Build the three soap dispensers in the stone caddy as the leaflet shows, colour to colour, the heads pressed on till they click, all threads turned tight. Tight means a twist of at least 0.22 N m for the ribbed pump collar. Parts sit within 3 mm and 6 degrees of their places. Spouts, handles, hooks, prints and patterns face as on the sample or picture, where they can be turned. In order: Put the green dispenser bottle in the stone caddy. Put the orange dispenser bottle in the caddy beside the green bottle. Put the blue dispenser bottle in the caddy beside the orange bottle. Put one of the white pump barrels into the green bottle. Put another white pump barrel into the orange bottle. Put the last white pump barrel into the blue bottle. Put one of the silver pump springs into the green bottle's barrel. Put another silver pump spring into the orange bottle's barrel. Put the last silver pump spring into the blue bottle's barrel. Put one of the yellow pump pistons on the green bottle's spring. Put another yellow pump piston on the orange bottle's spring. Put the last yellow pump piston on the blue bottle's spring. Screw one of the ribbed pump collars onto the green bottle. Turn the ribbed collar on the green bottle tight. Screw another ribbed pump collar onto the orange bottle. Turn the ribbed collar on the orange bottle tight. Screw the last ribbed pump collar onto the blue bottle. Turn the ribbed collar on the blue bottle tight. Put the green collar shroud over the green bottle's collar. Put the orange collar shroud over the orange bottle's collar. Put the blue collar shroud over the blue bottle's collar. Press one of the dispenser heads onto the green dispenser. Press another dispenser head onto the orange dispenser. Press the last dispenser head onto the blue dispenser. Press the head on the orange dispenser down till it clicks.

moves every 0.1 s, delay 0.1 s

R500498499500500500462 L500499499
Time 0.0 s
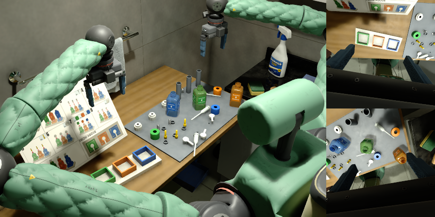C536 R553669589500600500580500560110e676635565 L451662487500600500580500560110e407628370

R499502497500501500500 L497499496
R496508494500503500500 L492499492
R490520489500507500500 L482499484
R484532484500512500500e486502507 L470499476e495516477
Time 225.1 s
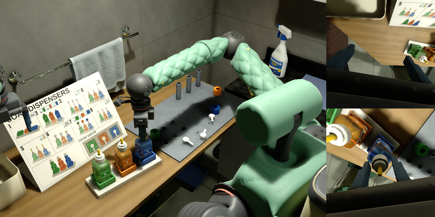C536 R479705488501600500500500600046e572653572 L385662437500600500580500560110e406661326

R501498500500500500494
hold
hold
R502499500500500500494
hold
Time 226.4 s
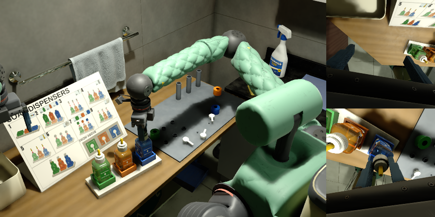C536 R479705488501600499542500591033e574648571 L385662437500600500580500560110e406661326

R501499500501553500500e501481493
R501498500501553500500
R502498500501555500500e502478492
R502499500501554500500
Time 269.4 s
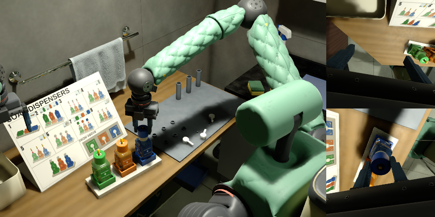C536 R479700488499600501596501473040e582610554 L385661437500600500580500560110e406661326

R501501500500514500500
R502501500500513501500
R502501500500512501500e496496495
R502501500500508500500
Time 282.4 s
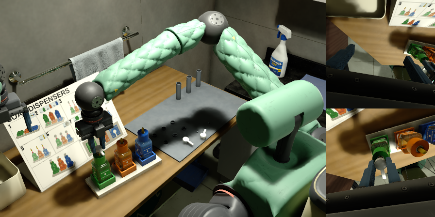C536 R443694460499600501581500559024e544617533 L385661437500600500580500560110e406661326

R501508500
R502504500
R502500500
R503497499
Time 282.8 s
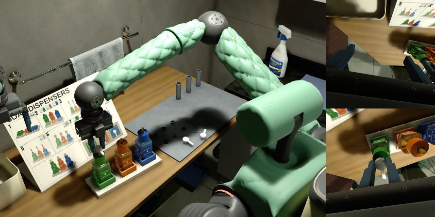C536 R442694460500600501580500559024e544617533 L385662437500600500580500561110e406661326

R503497499
hold
hold
hold
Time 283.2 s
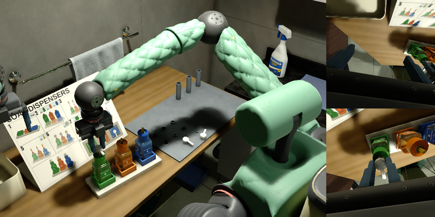C536 R443694459499600501580500559024e544616533 L385661437500600500580500560110e406661326

hold
R501498500500500500522
hold
hold
hold
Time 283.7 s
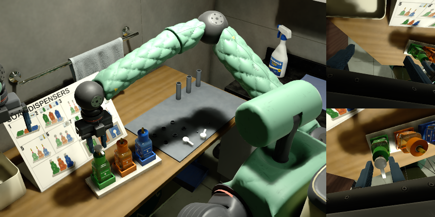C536 R443694460500600501580500559046e544616533 L385662437500600500580500560110e406661326

R502496500
R502490500
R507483503500500501500
R519478512501498502500e517492509
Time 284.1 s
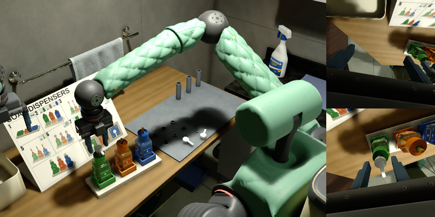C536 R443691460499600501580500559046e546615533 L385662437500600500580500560110e406661326

R533479522502496504500e531489518
R545487531503494505500e542492527
R551499535504494505500e546498532
R552505536505494505500e548502532
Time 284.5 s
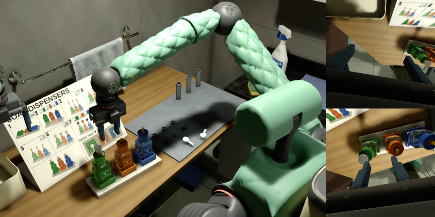C536 R458685470493600504576503565046e566610544 L385661437500600500580500560110e406661326

R552507536505493505500e550504531
R553507536505493504500e553506530
R554507537505494504500e555508529
R553507537505494505500e558511527
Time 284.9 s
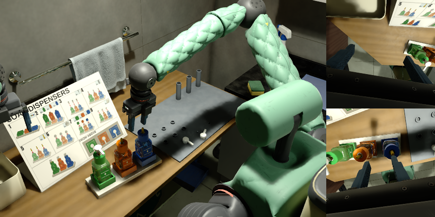C536 R480688486485598510569503572046e591611557 L385662437500600500580500561110e406661326

R553508537505493505500e560514525
R553511536505494504500e561518523
R551516535505494504500e558522519
R548525533505494504500e556527519
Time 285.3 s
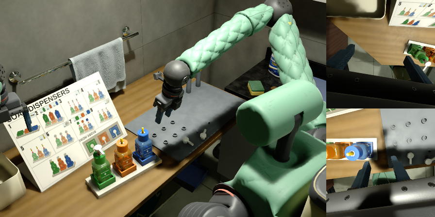C536 R503693501476596515562503578046e620618567 L385661437500600500580500560110e406661326

R542533529505495503500e545530517
R533544523504497502500e530533517
R523550516503498501500e514532517
R512545507e498525514
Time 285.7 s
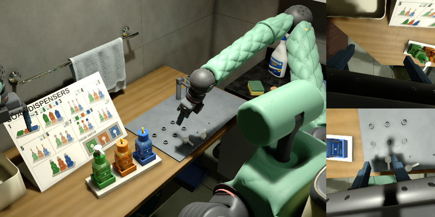C536 R519710513471594519557501583046e635631574 L385661437500600500580500561110e406662326

R505536502e490519511
R502525500500500500500e489515507
R502513499
R502505499
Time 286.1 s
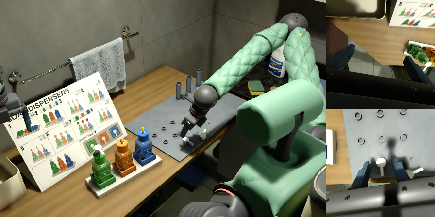C536 R520724514471593520556500583046e633637576 L385662437500600500580500560110e406662326

hold
hold
hold
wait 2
R500499500
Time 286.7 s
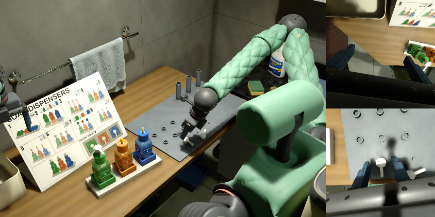C536 R520725514471593520556500583046e632637577 L385662437500600500580500560110e406662326

hold
hold
hold
R502501499500503500500
R503503498500507500500
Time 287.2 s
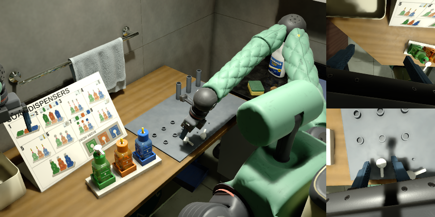C536 R520725514471593520557500582046e631637577 L385661437500600500580500561110e406662326

R502504498500508500500
R502505498500508500500
R502509499500505500500
R502512499
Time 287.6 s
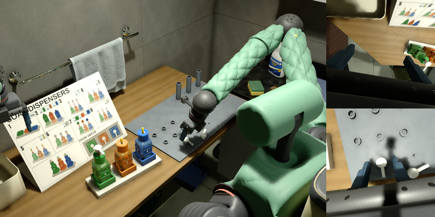C536 R521728513473594523565500576046e627637577 L385662437500600500580500561110e406662326

R502512500e492507503
R501509500e492504502
hold
R501501499
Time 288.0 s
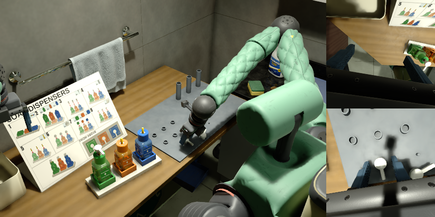C536 R521733513473594523566500575046e625639578 L385661437500600500580500560110e406661326

hold
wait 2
R501498501
R500498502
hold
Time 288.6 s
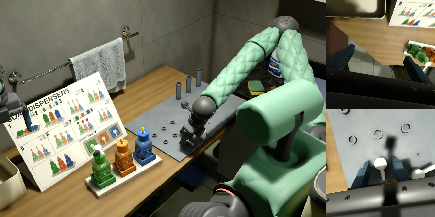C536 R521733514473594523566500575046e625639578 L385662437500600500580500560110e406661326

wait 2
R501499500500500500460
R501499500500500500460
R502499500500500500460
hold
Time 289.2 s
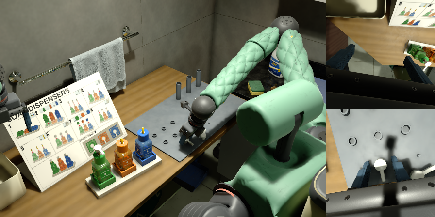C536 R520733514474594523566500575026e626639578 L385662437500600500580500560110e406661326

R501499499500500500474
R501499499
R501495500
R502488500
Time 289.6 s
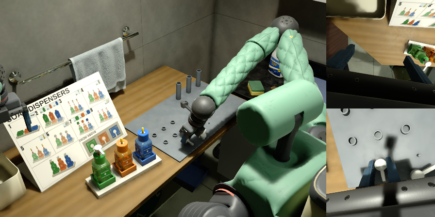C536 R520732514474594523566500576024e626639578 L385662437500600500580500560110e406661326

R501476499
R501462499e511482492
R497450497499501500500e510475488
R492443493498501499500e504473486
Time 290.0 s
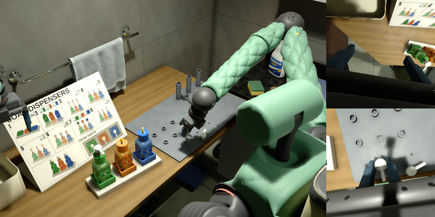C536 R520718513474594523566500575024e631631574 L385661437500600500580500560110e406661326

R484443488498502498500e490472486
R476447483497503497500e475473485
R467455477495503497500e460475484
R460465472494504496500e448479485
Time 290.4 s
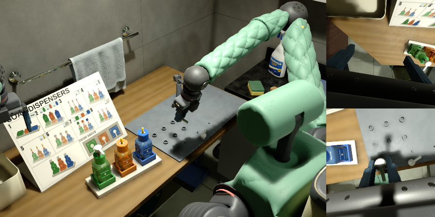C536 R510696506479596519569501573024e622618567 L385662437500600500580500561110e406662326

R455474469494505495500e439483484
R453483467494505495500e435489483
R451487465494505495500e433493481
R451489465493505495500e434497479
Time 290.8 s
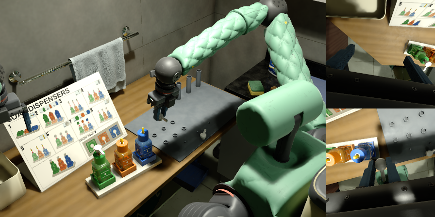C536 R486687490489599510575501566024e596612559 L385662437500600500580500560110e406661326

R451490466493505495500e436501478
R453491468494505495500e439504478
R457494470495504495500e443506478
R467499476496503496500e454508481
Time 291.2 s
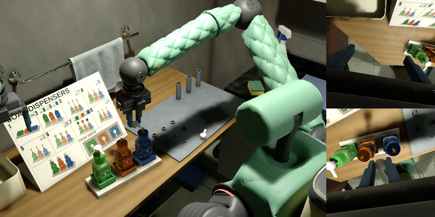C536 R468684478497600503579500561024e572611549 L385662437500600500580500560110e406661326

R478504483497503498500
R490508492
R498507498
R501503500500500500500
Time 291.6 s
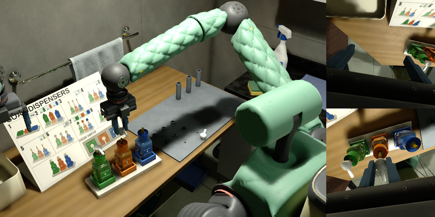C536 R461687474499600500581500559024e564613546 L385662437500600500580500560110e406661326

hold
hold
R501498500503499503500
R501498501506499505500
